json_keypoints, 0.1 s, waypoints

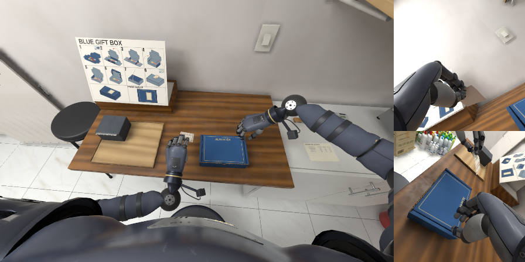R 475 -173 977, 0 0 -100, -7 100 0, 15, tips 15 32 124, 21 61 125, 4 62 125, -13 62 122, -28 64 109. L 408 88 1018, 90 -1 -43, -43 1 -90, 0, tips 15 -41 124, 22 -51 125, 5 -53 124, -12 -46 121, -28 -50 110. Base. Head 7 57. Camera 120 8 1545, 54 6 -84, 11 -99 0
{"right": {"points": [475.2, -172.7, 1097.1, 476.1, -190.4, 977.1, 473.8, -155.9, 977.0], "thumb": [14.9, 32.1, 124.2], "index": [21.1, 61.3, 125.0], "middle": [3.9, 61.8, 124.7], "ring": [-12.6, 62.1, 121.7], "little": [-27.6, 64.1, 109.2]}, "left": {"points": [299.0, 89.5, 1068.7, 403.3, 87.9, 1008.6, 411.8, 87.7, 1026.7], "thumb": [15.2, -41.3, 123.9], "index": [22.2, -51.0, 125.5], "middle": [4.6, -53.3, 124.4], "ring": [-11.7, -46.3, 120.6], "little": [-28.0, -49.7, 109.5]}, "base": [0.0, 0.0, 0.000], "head": [0.115, 0.997]}

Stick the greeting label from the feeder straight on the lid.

{"right": {"points": [475.5, -173.5, 1097.5, 476.4, -190.2, 977.4, 474.3, -156.2, 977.5], "thumb": [15.2, 32.4, 123.9], "index": [21.1, 61.5, 125.0], "middle": [3.9, 61.9, 124.7], "ring": [-12.6, 61.8, 121.7], "little": [-27.9, 63.8, 109.0]}, "left": {"points": [303.3, 5.0, 1057.9, 407.7, 2.6, 998.0, 416.2, 2.3, 1016.1], "thumb": [16.2, -55.4, 118.7], "index": [19.8, -41.9, 121.2], "middle": [4.8, -48.6, 122.7], "ring": [-12.2, -45.9, 120.5], "little": [-27.8, -50.4, 109.5]}, "base": [0.0, 0.0, 0.001], "head": [0.113, 0.995]}
